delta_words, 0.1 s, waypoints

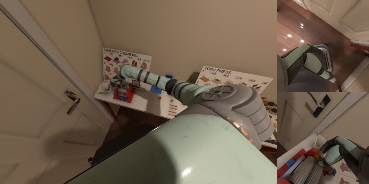R -168 572 421, -1 100 1, -98 -1 21, 30, tips 13 16 105, 18 59 105, 3 59 105. L -260 944 -20, 34 51 79, 25 -86 44, 81, tips 13 10 103, 18 -89 104, 3 -90 105. Base. Head -29 57. Camera 1562, 0 84 54, 100 0 0

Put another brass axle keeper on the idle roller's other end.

R right 44 up 26 near 14 tipaway 0 close 1t500503500i500500500m500500501 L right 1 tipaway 0t500500500 B500500500 E500498
